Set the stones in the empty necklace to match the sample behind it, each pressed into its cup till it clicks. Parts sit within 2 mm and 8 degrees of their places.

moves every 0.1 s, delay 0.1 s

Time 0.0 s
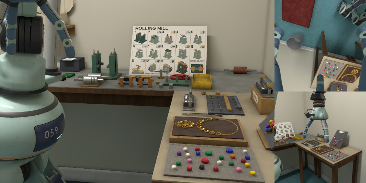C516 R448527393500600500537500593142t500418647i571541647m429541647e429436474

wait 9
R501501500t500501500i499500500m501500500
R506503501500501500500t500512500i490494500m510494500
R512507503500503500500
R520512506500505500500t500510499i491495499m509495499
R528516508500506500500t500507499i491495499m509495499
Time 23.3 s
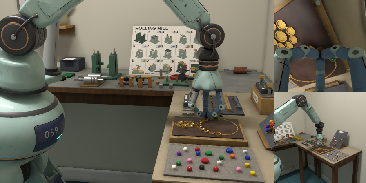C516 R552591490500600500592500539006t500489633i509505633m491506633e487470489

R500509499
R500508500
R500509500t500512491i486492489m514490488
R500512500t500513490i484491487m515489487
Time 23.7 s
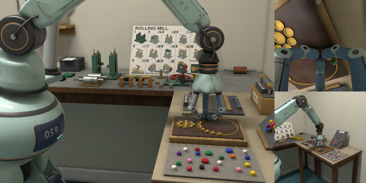C516 R552593490501600500592500539006t500489633i509505632m490506632e488471489

Rt500514490i482490485m518490485
Rt500515490i481490484m519489484
R499504499
R499499499
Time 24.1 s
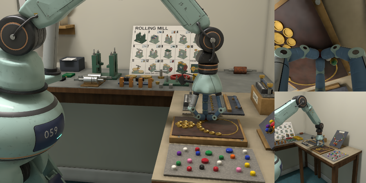C516 R552594490501600500592500539006t500489633i510505632m491506632e488471489

R500498499
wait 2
R500500500t500508494i490494492m510494492
Rt500500499i499500500m501500500
Rt500498500i502501500m498501500
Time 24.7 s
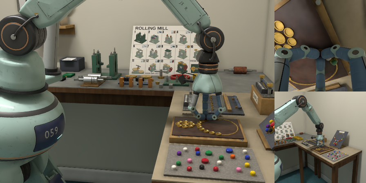C516 R552593490500600500592500539006t500489633i509505633m491506633e488471489

R500498499t500495500i504502500m496502500
R500494499t500493500i506504500m494504500
R499490499m495503500
R497490492500496500500m497501500
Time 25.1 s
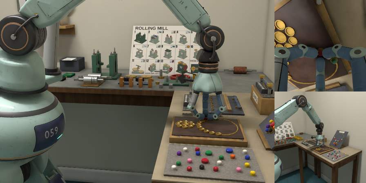C516 R552592489500600500592500539016t500484633i514508633m486508633e487470489

R495492482500492500500i501500500
R491496470500491500500
R488499460500491500500
R486500454500490500500t500501500
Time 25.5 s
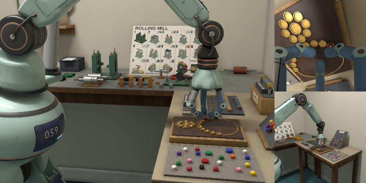C516 R549589479500600500587500549020t500482633i516509633m485509633e484467483

R485500452500489500500
R484500451500489501500
R485502451500490501500
R487508456500491500500
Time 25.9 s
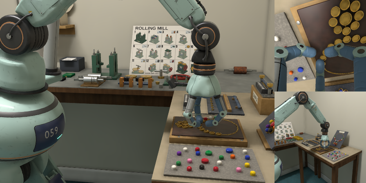C516 R543589458500600500578500563019t500483633i516509633m485509633e481466473

R488515462499492500500
R492516474499493500500
R495513485499494500500
R498507493500496500500
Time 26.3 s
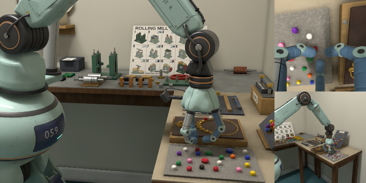C516 R538595444500600500570500572019t500483633i516509633m485509633e481470466

hold
R500500500
hold
R500501500t500505500i495497500m505497500
R500505500
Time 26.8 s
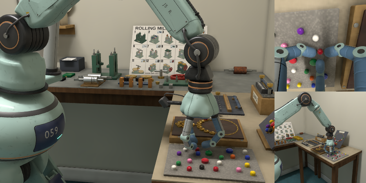C516 R538596442500600500568500573019t500483633i515508633m485509633e482470466

R500509500t500505499i495497499m505497499
R500507500t500505499i495497499m505497499
R500503500t500504500i495498500m505497500
Rt500501498i496498497m504498497
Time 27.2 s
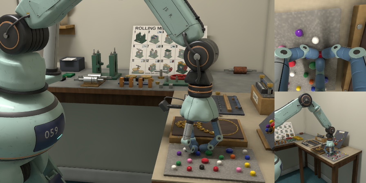C516 R538598442500600500568500573007t500489633i510505633m490506633e483472465

Rt500502498i495497496m505497496
Rt500502497
R500501500t500504498
R500496500t500504497i495497496m505497496
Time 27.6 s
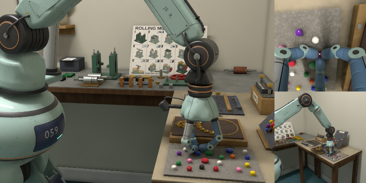C516 R538598442500600500568500573006t500488632i509505632m491505632e483472465

R500489502
R502482508t500505496i494496495m506496495
R504479517
R507483529t500506496i492495494m508495494
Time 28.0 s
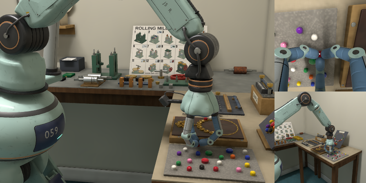C516 R539593445500600500568500573006t500488632i509505632m491505632e480467468

R510489538
R511495543t500508495i491494493m509495493
R511498545
R511500546500500500500t500509494i490494492m510494492
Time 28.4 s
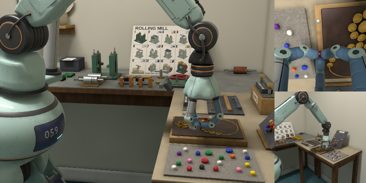C516 R543588462500600500568500573006t500488632i509505632m491505632e481465477

R511501545i489493491m511493491
R511502541
R510503535t500510493i488492490m512492490
R506505524
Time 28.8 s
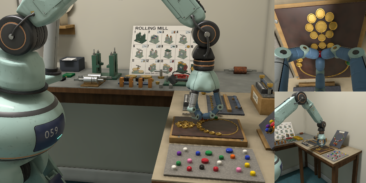C516 R547589481500600500568500573006t500488632i509505632m491505632e484467486

R503507515t500511492i487491489m513492489
R502505507i486491488m514491488
Rt500512491i486491487m514491487
Ri485490487m515490487
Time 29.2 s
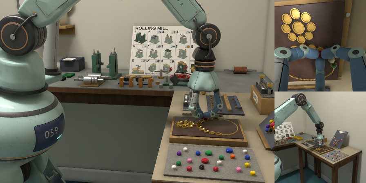C516 R549591487500600500568500573006t500488632i509505632m491505632e485468488

Rt500513490i485490486m516490486
R500501500i484489485m516490485
R500504500t500514489m517489484
R500507500
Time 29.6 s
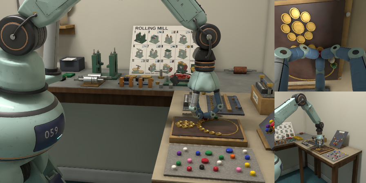C516 R549592487500600500568500573006t500488632i509505632m491505632e486468488

R500509500
R500509500
R500508500
R500511500
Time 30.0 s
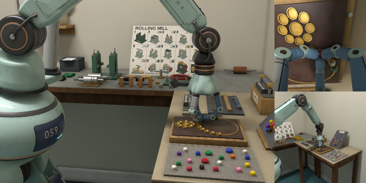C516 R549594487500600500568500573006t500488632i509505632m491505632e487470488

R500511500t500514490i482490484m518490484
R500509500
R500504500
R500498500
R500497500
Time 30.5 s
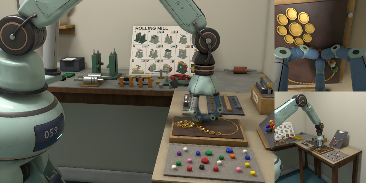C516 R549594487500600500568500573006t500488632i509505632m491505632e486469488

hold
R500498500
hold
Rt500510492i486492488m514492488
R500499500t500504497i495497496m505497496
R500500500t500499500i501500500m499500500
R500499500t500497500i503502500m497502500
R500497500t500494500i505503500m495503500
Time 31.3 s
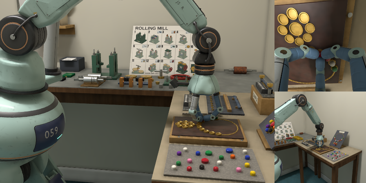C516 R549594487500600500568500573006t500488632i510505632m491505632e486469488

R500494500i505503500m495503500
R499491499500499500500
R496490492500495500500
R492492483500491500500
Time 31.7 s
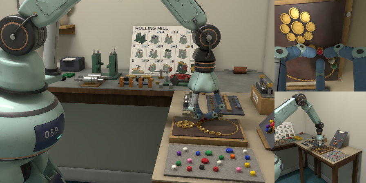C516 R548590486500600500567500574018t500483632i515508632m486508632e484467487

R488496471500489500500
R484499462500488500500
R481500456500487500500
R480500455500487501500
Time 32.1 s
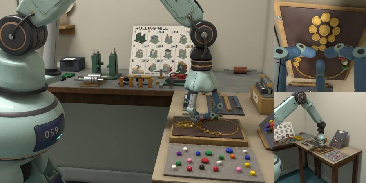C516 R543589472501600500553500585018t500482632i515509632m485509632e481464480

R480501454500487501500
R481502455500487500500
R483509459499488500500
R485515465499490500500
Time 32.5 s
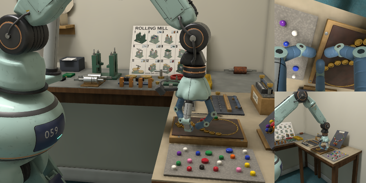C516 R534590452500600501535499594018t500482632i515509632m485509632e478464470

R489515475500491500500
R494512485500492500500
R497508493499495500500
hold
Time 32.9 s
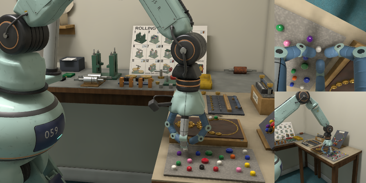C516 R530596442500600501523499597018t500482632i515509632m485509632e478467466

hold
hold
R501505500t500505500i496498500m504498500
R501509500
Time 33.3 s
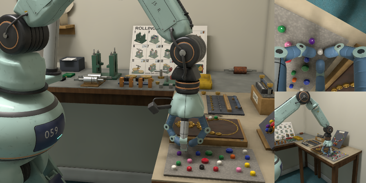C516 R530596442500600500522500597018t500483632i515508632m485509632e479467465

R500507500t500505500i496498500m504498500
Rt500504500i496497500m504497500
R500500500t500504500i496497500m504497500
Rt500499500i501500500m502499500
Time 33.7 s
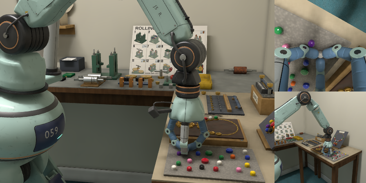C516 R530598442500600500522500597007t500489633i510506633m490506633e480468465

Rt500503497i495497496m505498496
R500500500
R500494500t500504498i494497497m504497497
R500488502t500504498i494497497m504497497
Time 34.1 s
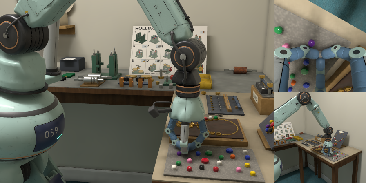C516 R530598442500600500522500597006t500489632i510506632m491506632e479467465

R503482508500502500500t500505497i494496496m505496496
R506480515500503500500i493496495m506496496
R510484526500503500500t500506496m507495495
R514489535500504500500i492495494
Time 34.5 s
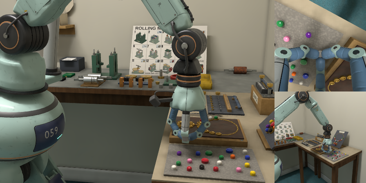C516 R532590447500600500525500597006t500489632i510506633m491506633e477463470

R517494540500504501500t500507496i491495494m508495494
R517498541500504501500t500508495i490494492m509494493
R517501542501504500500
R517501541501504499500t500508494i489493491m510493491
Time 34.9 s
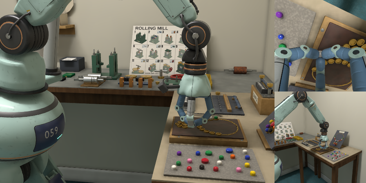C516 R539588465499600499531501595006t500489633i510506633m491506633e480463479

R516502538500503500500
R513503532500503500500t500510494i488492490m511492491
R509506523501503500500t500510493i487492489m512492490
R505506514501502499500
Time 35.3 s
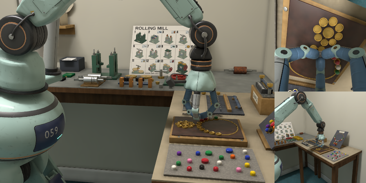C516 R545589480500600499536501593006t500489633i510506633m491506633e483466485

R502504506500501499500t500511492i486491488m513491489
hold
hold
hold
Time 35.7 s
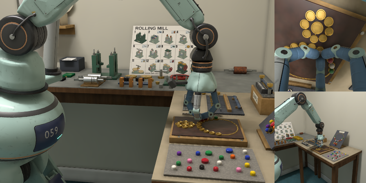C516 R546591483500600500537500593006t500489633i510506633m491506633e484466486

R500504499
R500509499
R500510499
R500508500
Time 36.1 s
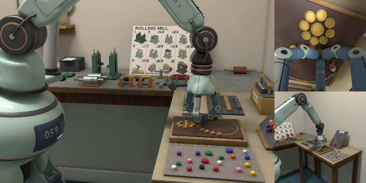C516 R546593483500600500537500593006t500489633i510506633m491506633e485468486

R500508500i485491488m513490488
R500511500t500513491i484490486m515489486
R500511500t500514490i482489484m517489484
R500509500t500515490i481489484m518489484
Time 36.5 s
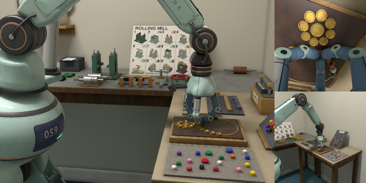C516 R546594483501600500537500593006t500489632i510506632m491506632e485468486

R500504500
R500498500
R500497500
Rt500513490i483490485m517490485
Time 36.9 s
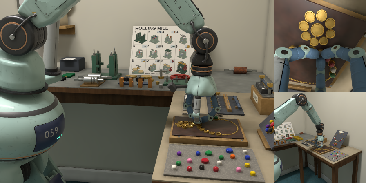C516 R546594483500600500537500593006t500489633i510506633m491506633e485468486

Rt500514489i482489483m517489483
Rt500514488i481489482m518489482
Rt500511491i485491487m514491487
R500499500t500504497i494497496m505497496
R500500500t500499500i501501500m499501500
Rt500497500i503502500m497502500
R500498500t500494500i505503500m495503500
R500493500t500494500i505503500m494503500
R500490498
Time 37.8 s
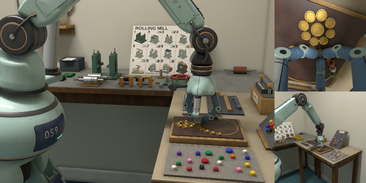C516 R546593483500600500537500593014t500485633i513508633m488508633e484467486

R502490492500501500500
R506493484500503501500m499500500
R511496473500503501500
R514499464500503500500
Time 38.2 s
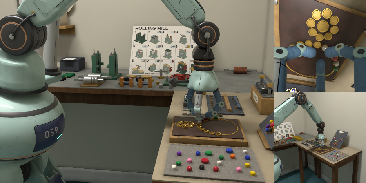C516 R548589478500600500540500592019t500482633i515509633m485509633e484468483

R516500458500503500500i500499500
R517500455500503500500
R517500455500504499500
R517500455500504499500
